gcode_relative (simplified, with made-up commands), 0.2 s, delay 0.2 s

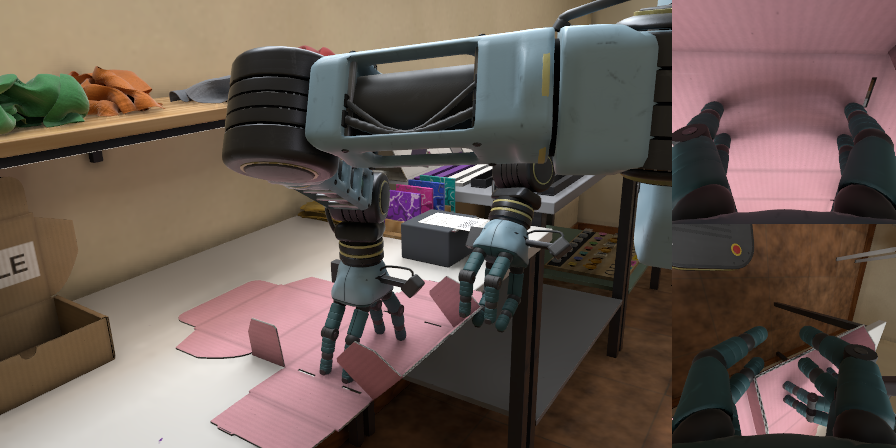R 321 -47 55, -1 59 -81, 0 81 59, 30, tips 19 -23 131, 19 23 131, -19 23 131, -19 -30 132. L 450 60 15, 1 0 -100, -2 100 0, 112, tips 18 66 131, 19 -66 131, -19 -66 131, -19 66 131. Base. Camera 8 653 428, 60 -74 -30, -79 -62 -5

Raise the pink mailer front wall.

T1 G91 G1 X1.1 Y-4.4 Z21.2 A0.0 B0.0 C0.0 S28.4
T1 M100 (thumb) 0.0 2.5 0.0
T1 M100 (index) 0.0 -2.7 0.0
T1 M100 (middle) 0.0 -2.2 0.0
T1 M100 (ring) 0.0 -0.8 -0.6
T2 G91 G1 X0.0 Y0.0 Z0.0 A0.0 B0.0 C0.0 S101.5
T2 M100 (thumb) 1.1 -0.7 0.7
